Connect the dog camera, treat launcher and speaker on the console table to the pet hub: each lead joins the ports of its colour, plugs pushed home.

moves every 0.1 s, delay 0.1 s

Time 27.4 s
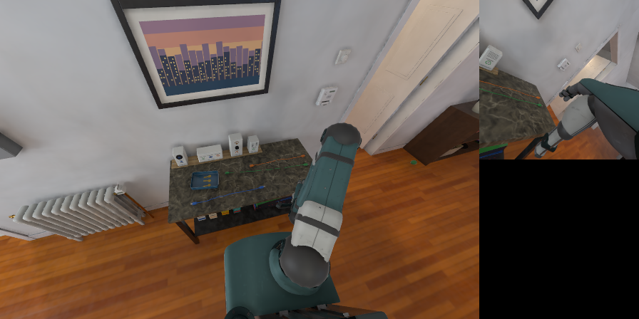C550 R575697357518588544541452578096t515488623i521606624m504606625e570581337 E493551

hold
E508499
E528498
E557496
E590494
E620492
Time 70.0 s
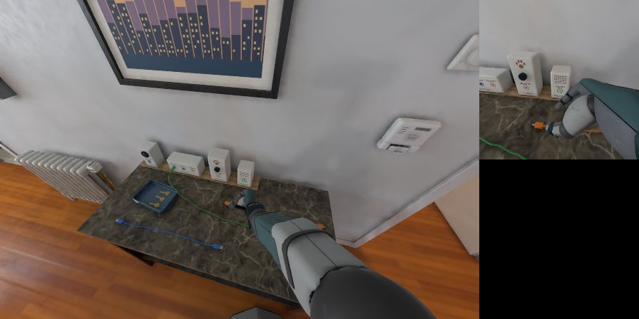C545 R494660345444578528545501589020t515522624i515572626m506544574e526551248 E575545

R503540518498498495500
R503539518498497495500
R503534516499498496500
R503526512499498497500
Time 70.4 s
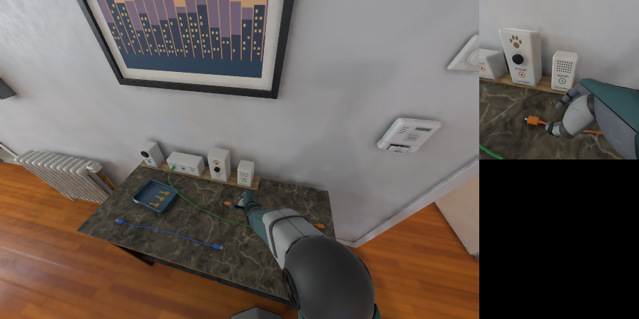C545 R495676352449583523542501591020t515522624i515572626m506544574e524562260 E575545

R502514506
hold
R501500500
hold
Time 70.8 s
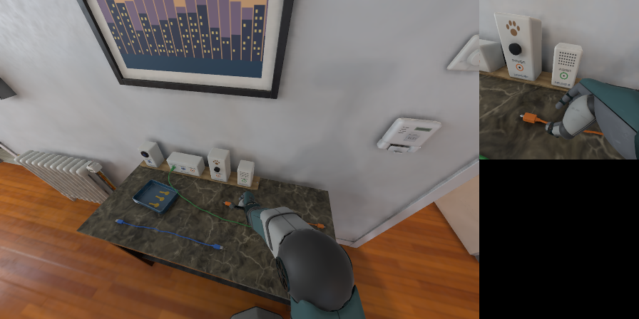C545 R495682354450584522541500591020t515522624i515572626m506544574e523568264 E575545

hold
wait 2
R491501502500499500500
R482503505500497500500
R476505506500496500500
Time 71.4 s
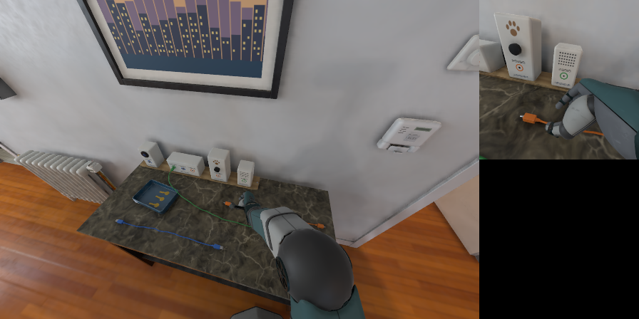C545 R494682355450584522540500592020t515522624i515572626m506544574e523569265 E575545

R475506506501496500500
R481510504501497500500
R489513503
R495513501500499500500
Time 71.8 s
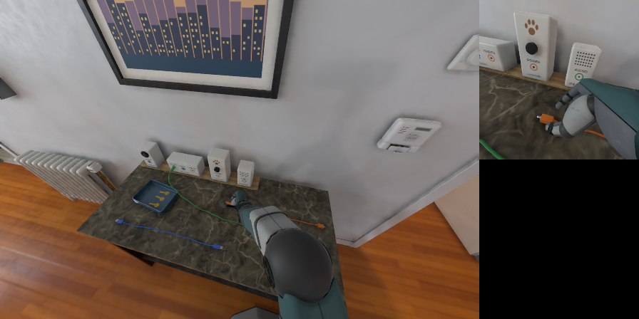C545 R485685357449584520535500594020t515522624i515572626m506544574e519573267 E575545

R498510500
R499505500
R500502500
hold
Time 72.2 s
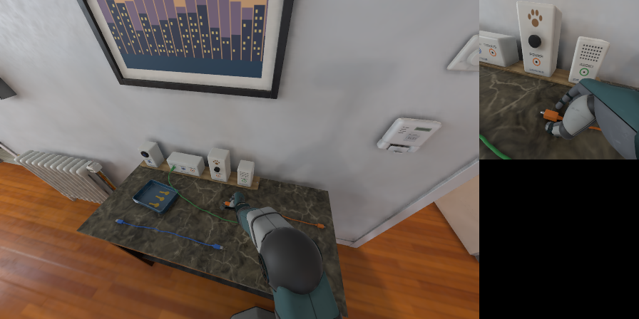C545 R483689358449584519534500594020t515523624i515572626m506544574e518576268 E575545

Rt500504501i500495500
hold
Ri500494500
Rt499506500i500494500
Rt499507500i500494500
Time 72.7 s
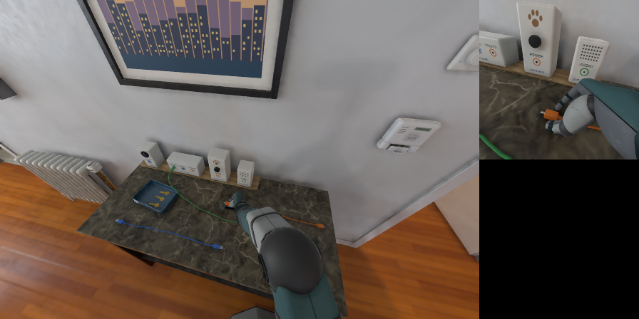C545 R483689358449584519534500594015t516525625i515567626m506544574e518576268 E575545

Rt499507499i500494500
Rt499507499i501494500
Rt499506500i501494500
Rt499500500i501496500
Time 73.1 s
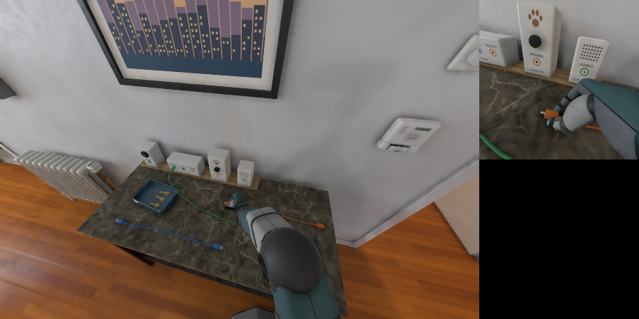C545 R483689358449584519534500594005t516532625i516560626m506544574e518576268 E575545

Rt499507498i501492497m500500499
Rt500513495i502485494m500500497
Rt501519493i503482492
Rm500500497
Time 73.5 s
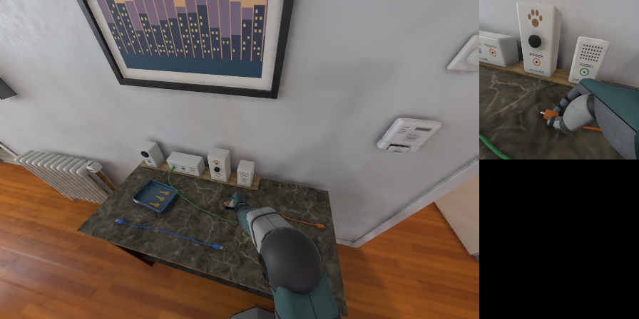C545 R483689358449584519534500594003t516532625i516557626m506544573e518576268 E575545

Rt500519493i503482493m500500497
Rm500500497
Rm500500497
hold
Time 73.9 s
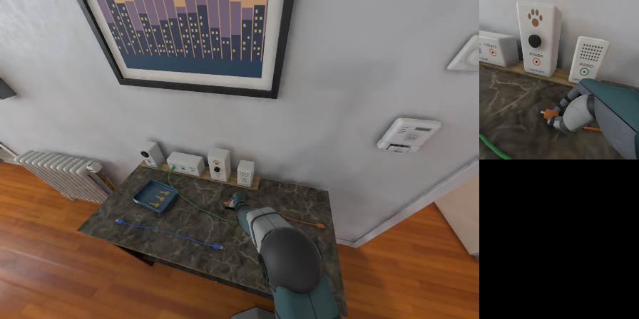C545 R483689358449584519534500594003t517533624i516557625m507544569e518577268 E575545

Rm500500497
hold
R500499500m500500497
R500491500
R501481500t501516495i503485494m500501498
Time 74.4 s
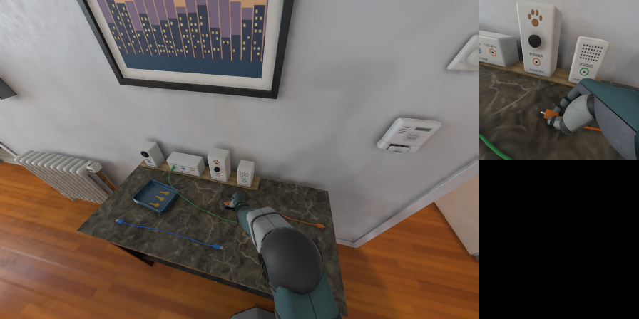C545 R484689357449584519534500594003t516533624i516557626m507544565e518576268 E575545

R501474499t501510497i502490496m500501498
R501472498t500509498i501492497
R501472497
R501472496
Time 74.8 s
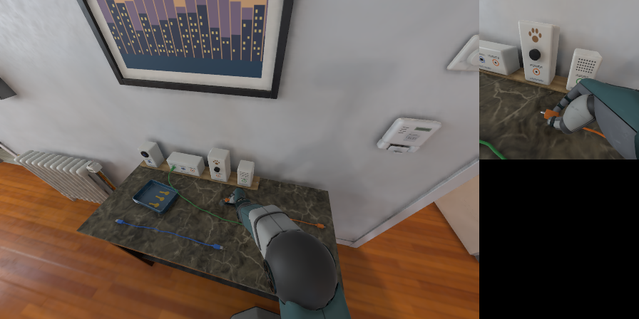C545 R484678357449584519535499594004t516533624i516558625m507545563e519570264 E575545

R502473495
R502476494
R501485496
R500494498499500500500
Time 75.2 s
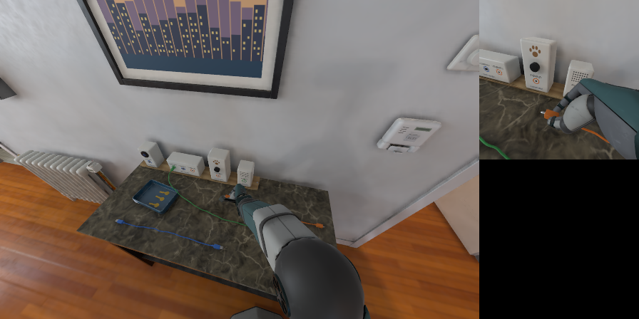C545 R485668355449584519535499594004t516533625i516558625m507545562e520562259 E575545

hold
hold
hold
B499500499
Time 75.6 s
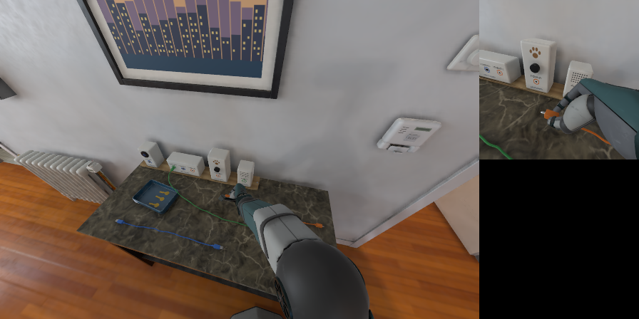C545 R485667355449584519535500594004t516533625i516558625m507545562e521561258 E575545

B493500494
R500500500 B485500488
B476500481
Rt501509497 B468501475
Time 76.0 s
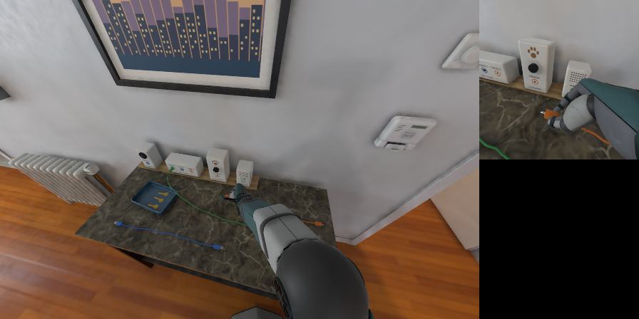C545 R485667355449584519535500594004t516533625i516558625m507545562e521561258 E575545

R501500500 B460501468
B453501464
B447502458
B442502451
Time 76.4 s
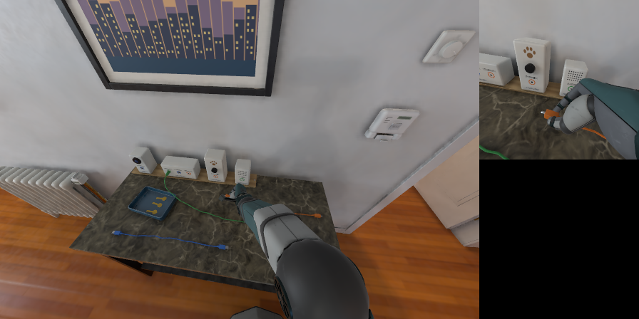C545 R485667355449584519535500594004t516533624i516558625m507545562e522561259 E575545

R501500500 B437503448
B432503445
B429504442
B427504440
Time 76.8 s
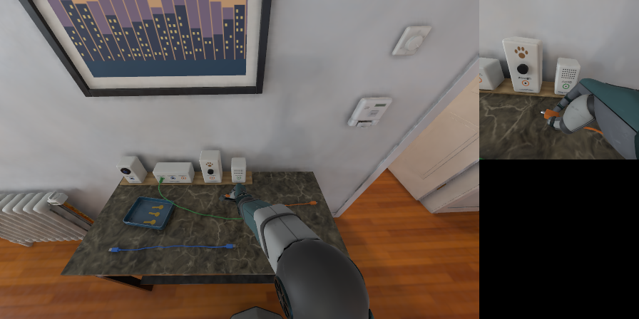C545 R485667355449584519535500594004t516533624i516558625m507545562e521561258 E575545

B426504440
R501500500 B426504440
B428504440
B430504442
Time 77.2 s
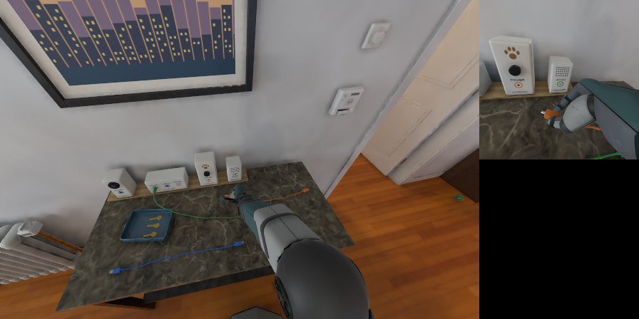C545 R485667355449584519535500594004t516533624i516558625m507545562e523561259 E575545

B432504446
B436503449
B442503453
B448503457
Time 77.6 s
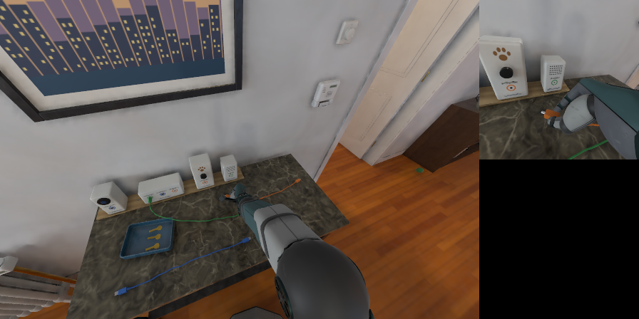C545 R485667355449584519535500594004t516533624i516558625m507545562e521561258 E575545

B454502463
R499499500 B461502470
B469501476
B477501482
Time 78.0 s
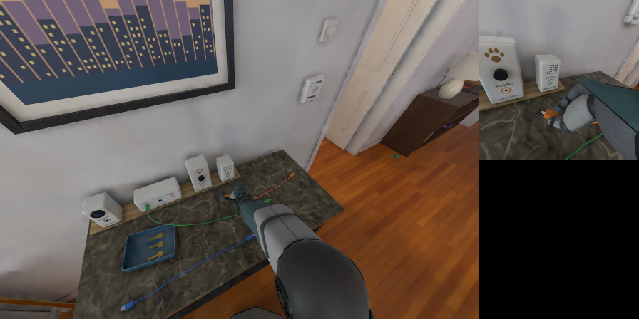C545 R485667355449584519535500594004t516533624i516558625m507545562e522561259 E575545

R500500500 B486501489
Rt502509498 B493501495
B490501505
B477500517
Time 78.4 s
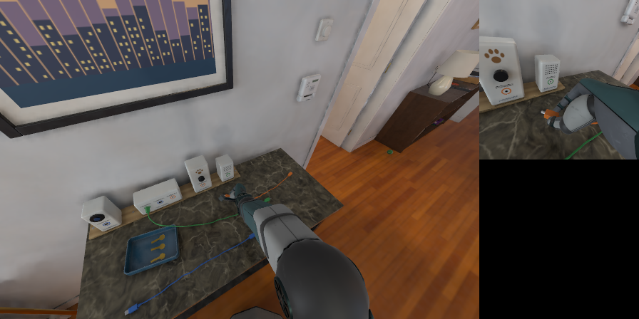C545 R485667355449584519535500594004t517533624i516558625m507545562e521561258 E575545

B462500532
R496500499t501511497i502490497 B450499544
R499500499t500509497i501492497 B445498549
B446498550
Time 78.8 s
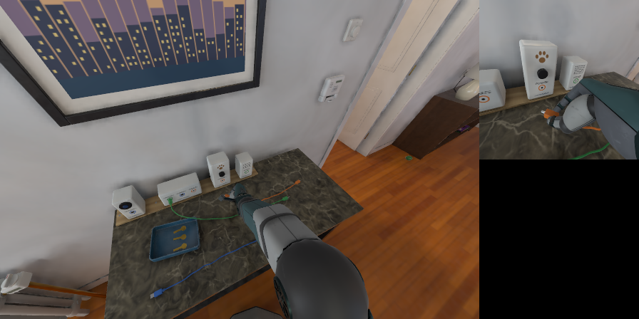C545 R484667355449584519535500594004t517533624i516558626m507545562e520561258 E575545

Ri501491497 B453498543
B465498533
B481499519
hold
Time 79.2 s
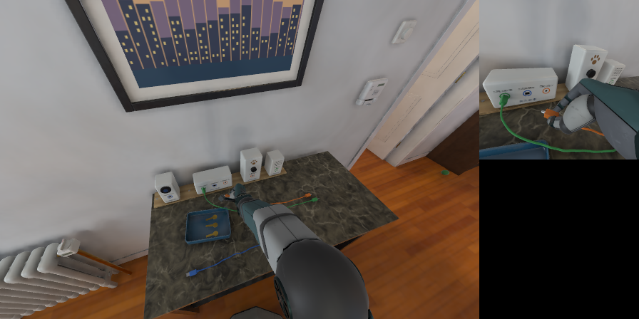C545 R485667355449584519535500594004t517533624i516558625m507545562e523561258 E575545

R503500501t501510497i502490497
Rt500509498i501491498
hold
hold
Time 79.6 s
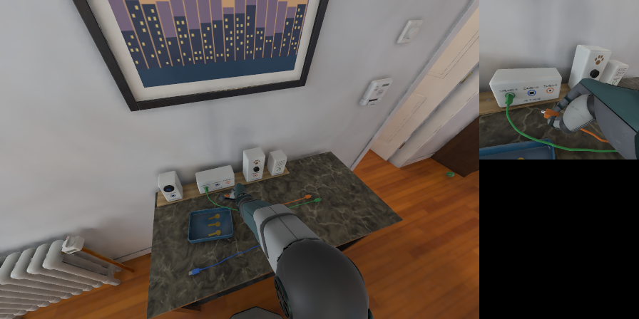C545 R485667355449584519535500594004t517533624i516558626m507545562e521562258 E575545

hold
hold
hold
R501501501497503503500t501510497i502489496
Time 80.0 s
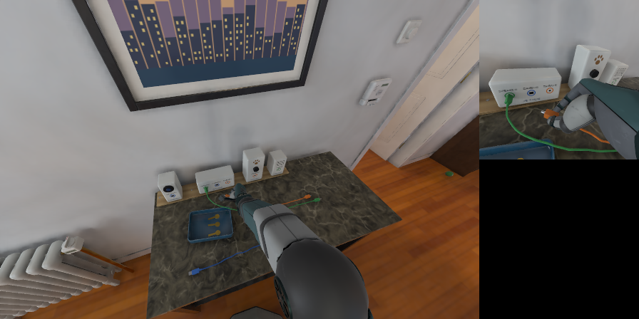C545 R485667355449584519535500594004t517533624i516558626m507545562e521562258 E575545

R502502502495507506500t501513496i503486495
R502503503493510508500t501514496i503485495
R502503504492511508500i502486495
R503502504492511508500t501514495
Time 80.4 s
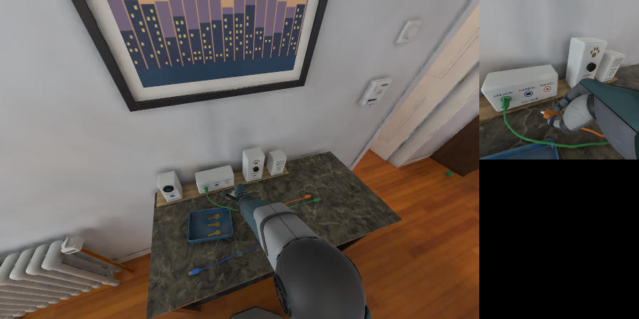C545 R485668356443580518545513588003t517533625i517558626m507545562e521563259 E575545

R503502503492511508500
R503503503492512508500
R502503504492512508500
R503504504492512507500
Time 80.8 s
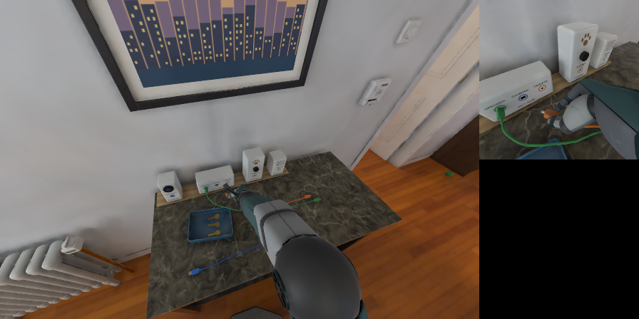C545 R486669357438576518556527579003t517533624i516558626m507545562e521564260 E575545

R503503503492512507500
R503503503492512507500
R502503503492512507500
R502503503492513506500
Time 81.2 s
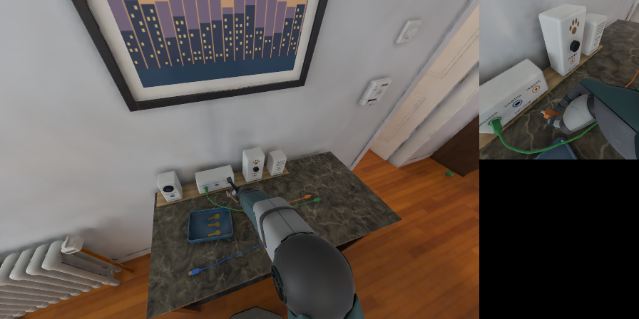C545 R486671359433572521565541564003t517533624i516558626m507545562e521565262 E575545

R502503503492513506500
R502502503493513506500
R502503503493513506500
R502503503493513505500
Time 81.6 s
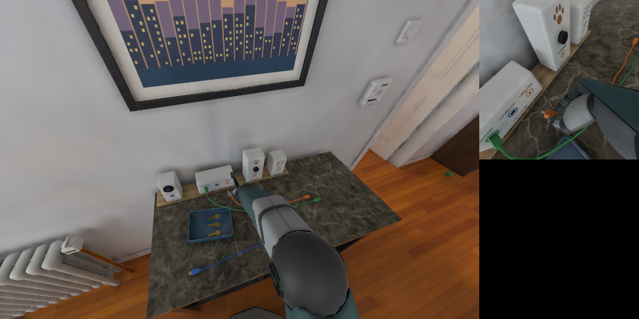C545 R487672360431568526570554546003t517533624i516558626m507545562e520567263 E575545

R502503503492513505500
R502502503492514505500
R501503504493513505500
R499507510494511504500
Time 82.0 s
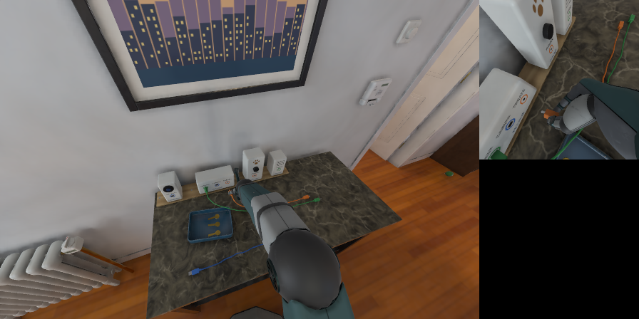C545 R487673362432566533573564523003t517533624i516558626m507545562e520571265 E575545

R497509516496508503500
R495507520498504501500t500515496i503484494
R494504519t500518494i503481492
R496501512t500513496i502485495
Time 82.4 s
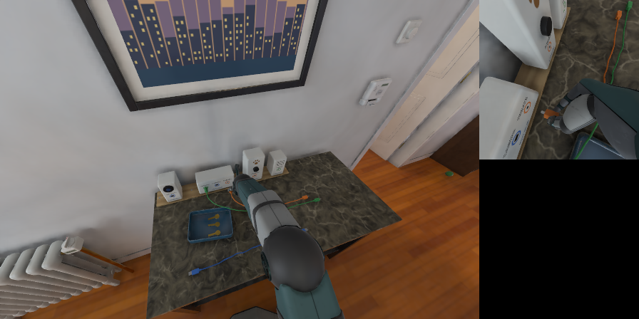C545 R485676370433565535573567515003t517533624i516557626m507545562e518579270 E575545

Rt501517494i503483493
Rt501514496i503486495
R501500500500501500500
R500500500
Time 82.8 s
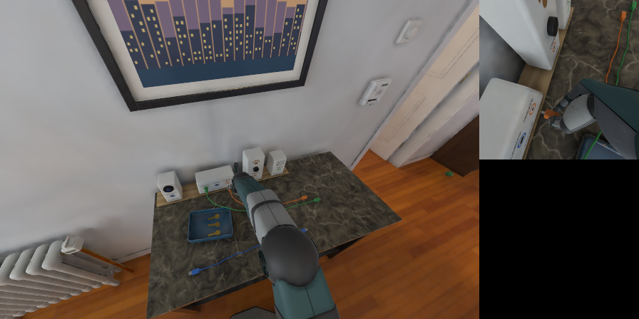C545 R485676371433565535573567515003t516533625i517558626m507545562e518580270 E575545

hold
hold
hold
R500500503498501500500
R499500506496502500500
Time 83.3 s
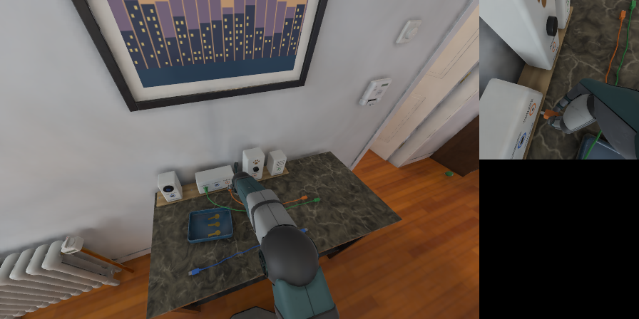C545 R485676371433565535573567515003t516533625i517558626m507545562e518580270 E575545

R498500508496502500500
R497500508
R498499508
R498500507
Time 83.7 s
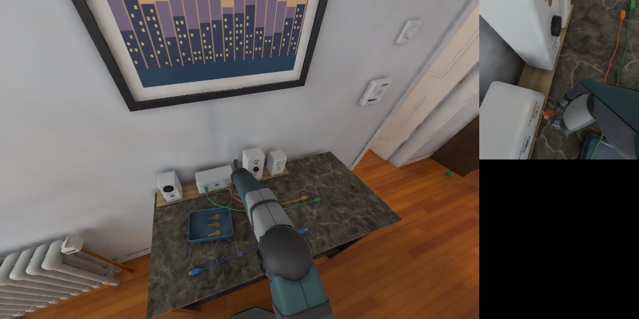C545 R484676374434567534573567510003t516533625i517558626m507545562e518585272 E575545

R498499506
R498500505
R499499504t503515495i501484494
Rt505518493i502481492
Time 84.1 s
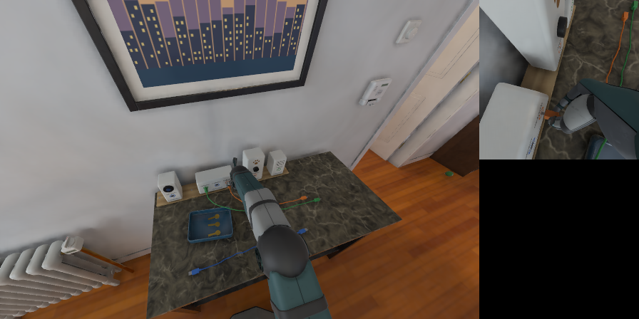C545 R484676376434567534573567510003t515533624i517558626m507545562e517588274 E575545

Rt506521492i503479491
Rt506524490i504476489
Rt506526489i505474487
Rt506528488i504471485
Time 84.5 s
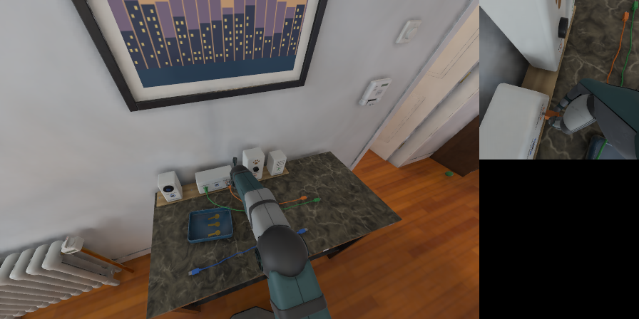C545 R484676377434567534573567510002t515534624i518558626m507545562e517588274 E575545

Ri504470485
hold
Ri505471486
hold
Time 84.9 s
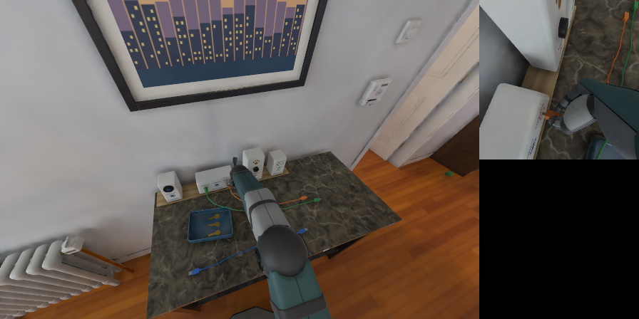C545 R484676377434567534573567510002t515534624i516557626m507545562e517588274 E575545

Rt507530486i506470484
R498500502t507531485i506468483
R496499502i507468483
R496498504
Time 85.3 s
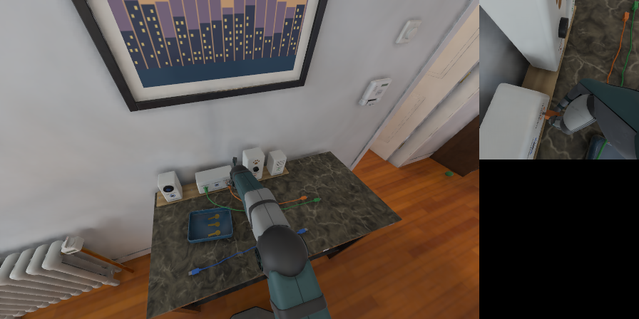C545 R483676377434567534573567510002t515535624i516558626m507545562e517588274 E575545

R496498506
R496499507
R495499508
R495499509
